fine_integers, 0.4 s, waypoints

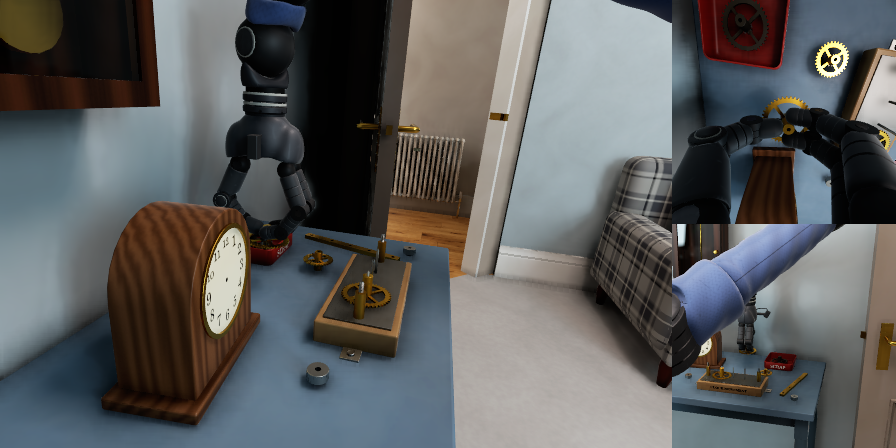R 767 -75 86, 0 0 -100, -97 -26 0, 0, tips 0 -12 158, 15 11 160, -15 8 160. Base. Camera 443 402 299, 38 -87 -32, -91 -42 7
76708,-7493,8568,24903,-19118,69,0,0,-1209,15821,1517,1084,16035,-1517,842,15958,0,0,0

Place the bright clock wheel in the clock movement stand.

61239,-10029,10629,23801,-19843,-250,0,0,-1059,15754,1517,928,15918,-1517,760,15909,6,3,4
